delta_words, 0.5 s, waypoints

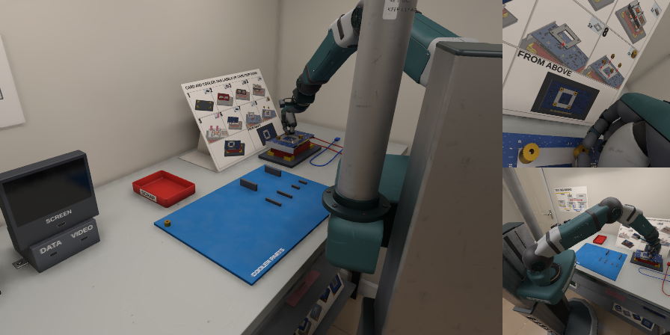R 141 410 1156, 0 100 0, -26 0 96, 1, tips 17 34 106, 18 57 109, 6 44 70. Base. Camera 478, 1 43 90, 100 -2 0

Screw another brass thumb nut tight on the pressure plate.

R left 1 tipaway 0 open 3t492499499i508502499m500500500 B500500500
